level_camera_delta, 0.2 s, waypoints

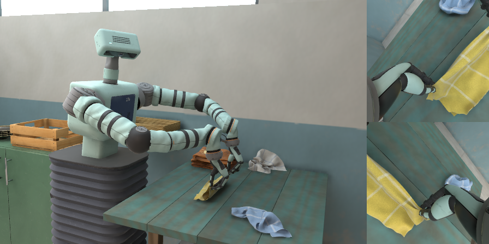R 131 460 1269, -38 91 17, 83 42 -38, 0, tips 13 30 105, 18 41 105, 3 41 106. L 218 458 1461, -38 91 16, -80 -41 43, 0, tips 12 -34 105, 19 -44 106, 4 -42 105. Base. Camera 1324, 0 16 99, 100 -3 0

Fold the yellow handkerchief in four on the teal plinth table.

R511512495500500502500t500510497i499493497m500497498 L511512495501500502500t501489496i499507497m500503499 B500500500
